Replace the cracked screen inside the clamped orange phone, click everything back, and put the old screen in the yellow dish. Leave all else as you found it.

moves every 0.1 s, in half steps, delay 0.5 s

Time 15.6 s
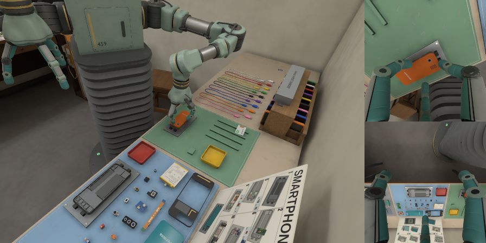C540 R411563373500600500589500545142t500418647i571541647m429541647e345529368 L503628413500600500445500417061t500539646i534481646m466481646e553558462

Lt500488500i490506500m510506500
Lt500488500i490506500m510506500
Lt500498499i497502499m503502499
Lt500494498i491505497m508504497
Lt500489496i485508494m515508494
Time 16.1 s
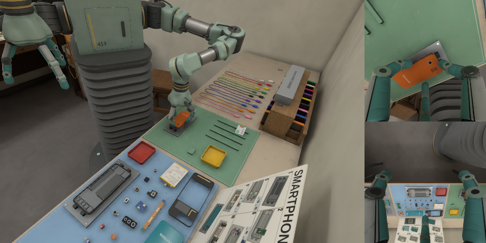C540 R411563373500600500589500545142t500418647i571541647m429541647e345529368 L503630414500600500445500417061t500539646i534481646m466481646e553560462

Lt500486495i482510493m517509493
hold
hold
L500494503
L500490503
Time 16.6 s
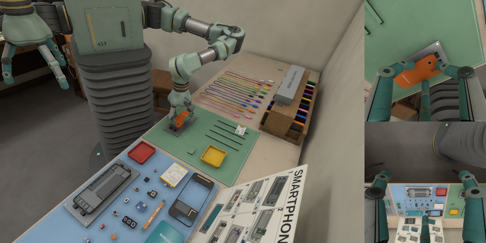C540 R410563373500600500589500545142t500418647i571541647m429541647e345529368 L503630413500600500445500417048t500531646i529484647m472485647e553560462

L500486503
L500482503
L500480503
L500484503
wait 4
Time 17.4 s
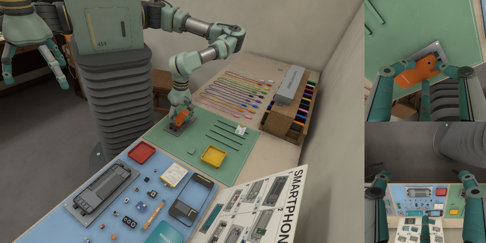C540 R410563373500600500589500545142t500418647i571541647m429541647e345529368 L503629414500600500445500417047t500530646i529486647m472485646e553559462

L518498507t500489496i484507494m516508494
L541498516t500491497i486505495m513507495
L576498527t500492498i488504496m512506496
L600498534t500493498i489504496m510505496
L617500540t500494498i490503497m510505497
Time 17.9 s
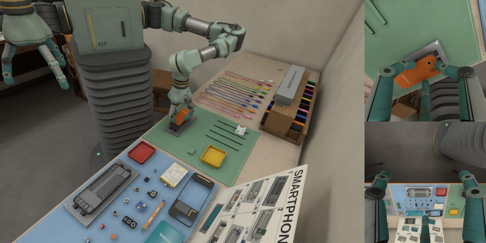C540 R411563373500600500589500545142t500418647i571541647m429541647e345529368 L503627414500600500445500417047t500530646i529486647m472485646e553558462

L618504539i491503497m509504497
L596522533501500499500t500495498
L565542521t500495499
L531550512t500496499i492503498m508504498
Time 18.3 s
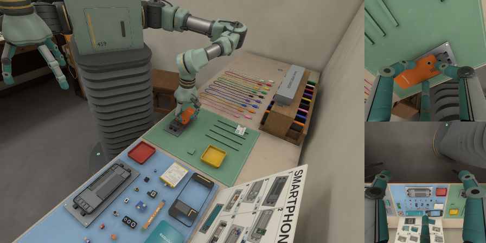C540 R410563373500600500589500545142t500418647i571541647m429541647e345529368 L511627416500600500445500417047t500530646i528486647m472485647e556557467

L511542506
L501524501
hold
Lt500499499i495501498m504502498
